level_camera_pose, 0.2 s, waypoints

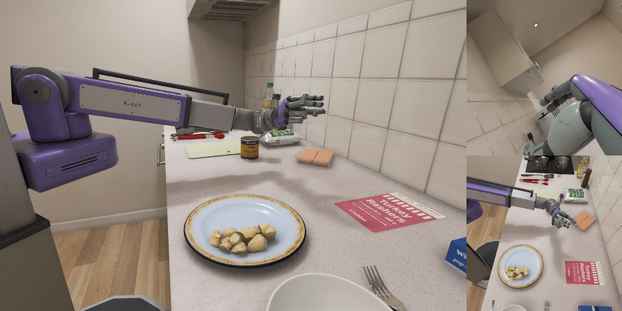R 228 84 652, 91 -4 -42, -39 -47 -80, 58, tips 15 12 122, 23 85 123, 6 84 123, -9 31 79, -18 32 70. Camera 324, 0 32 95, 100 1 0
R557521413591496458461453420058t500500500i500500500m500500500r500500500l500500500

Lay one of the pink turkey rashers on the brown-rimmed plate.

R559523420596504471481435426058t499498500i500498500m500498500r500500499
